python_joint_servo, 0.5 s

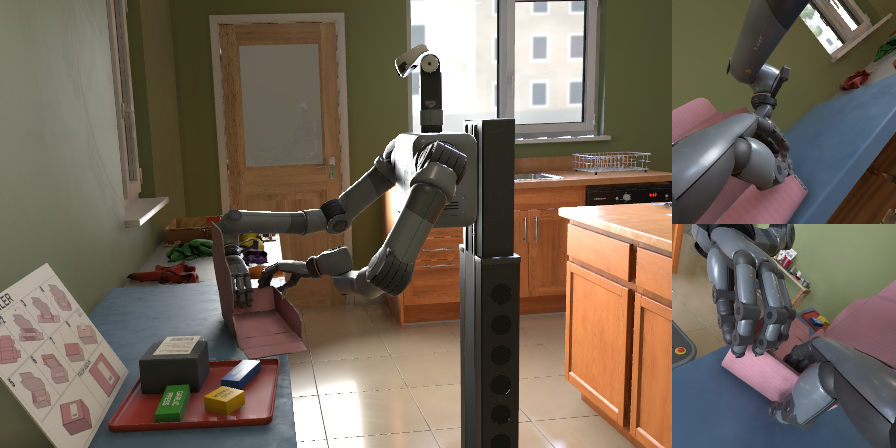R joints 41 20 -23 65 77 -88 -78, 591 -83 837, -3 12 -99, -22 97 13, 46, tips 17 24 124, 27 87 124, 6 86 125, -16 84 121. L joints 30 27 -80 99 -42 -57 93, 493 -98 857, 54 -20 -82, -76 30 -57, 17, tips 20 -49 120, 26 -79 125, 6 -86 125, -16 -87 121. Torso joints 679. Base. Camera 486 1763 1351, -9 -98 -16, -99 10 -4
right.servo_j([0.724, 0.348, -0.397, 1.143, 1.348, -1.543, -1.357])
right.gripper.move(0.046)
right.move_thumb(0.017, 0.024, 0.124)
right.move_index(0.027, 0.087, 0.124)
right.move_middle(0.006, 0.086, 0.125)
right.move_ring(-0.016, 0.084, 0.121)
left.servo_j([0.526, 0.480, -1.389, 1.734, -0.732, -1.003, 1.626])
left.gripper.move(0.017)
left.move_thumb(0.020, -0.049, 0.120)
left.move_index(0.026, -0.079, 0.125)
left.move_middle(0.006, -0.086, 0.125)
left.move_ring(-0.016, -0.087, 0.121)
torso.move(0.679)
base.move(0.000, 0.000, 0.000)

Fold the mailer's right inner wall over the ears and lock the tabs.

right.servo_j([0.732, 0.342, -0.417, 1.120, 1.325, -1.531, -1.360])
right.gripper.move(0.042)
right.move_thumb(0.017, 0.027, 0.124)
right.move_index(0.027, 0.086, 0.125)
right.move_middle(0.006, 0.085, 0.125)
left.servo_j([0.525, 0.475, -1.387, 1.716, -0.704, -0.992, 1.629])
left.gripper.move(0.003)
left.move_thumb(0.022, -0.057, 0.115)
left.move_middle(0.006, -0.079, 0.124)
left.move_ring(-0.015, -0.076, 0.121)
